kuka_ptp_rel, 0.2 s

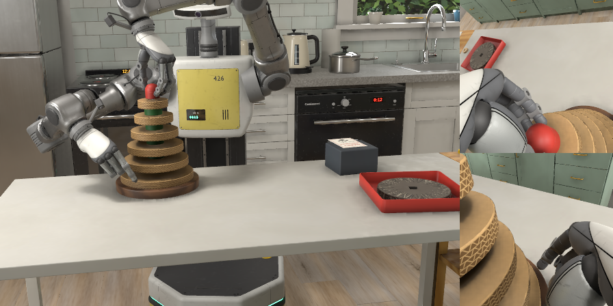R joints 47 53 -27 107 90 -71 31, 633 -161 840, -32 47 -82, 85 53 -3, 52, tips 11 4 134, 16 97 135, 7 47 80, -11 43 71. L joints 137 23 -98 81 125 -97 139, 566 -96 1053, -11 -19 -98, -42 -88 22, 31, tips 14 -26 134, 26 -73 135, 6 -73 135, -11 -46 60. Torso joints 515. Base. Camera 1947 223 1240, -96 -8 -25, -8 100 -2

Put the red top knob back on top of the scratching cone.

R: PTP_REL {A1 -0.07, A2 -0.01, A3 0.01, A4 -0.07, A5 0.02, A6 0.04, A7 -0.12}
R: GRIP(51.0)
R: SET_thumb({thumb_x 0.0, thumb_y 0.9, thumb_z 0.6})
L: PTP_REL {A1 -1.95, A2 4.24, A3 2.93, A4 7.16, A5 -8.65, A6 7.07, A7 -19.01}
L: GRIP(15.6)
L: SET_thumb({thumb_x -1.1, thumb_y 0.8, thumb_z 0.3})
L: SET_index({index_x 0.4, index_y -1.0, index_z 0.4})
L: SET_middle({middle_x 0.8, middle_y -1.3, middle_z 0.0})
